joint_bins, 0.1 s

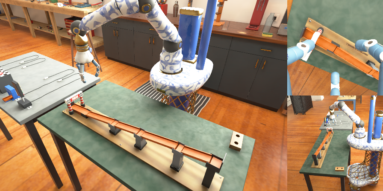R joints 3 40 -46 89 31 63 -146, 487 -281 1022, 1 -1 -100, -2 100 -1, 79, tips 0 -47 146, 41 24 147, -41 24 146. Torso joints 583. Base. Camera 1011 475 1495, -67 -48 -57, -58 81 0

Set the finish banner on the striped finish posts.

127 127 128 130 128 127 128 142 128 128 128 128 128 128 128 128 128 128 128 128 128
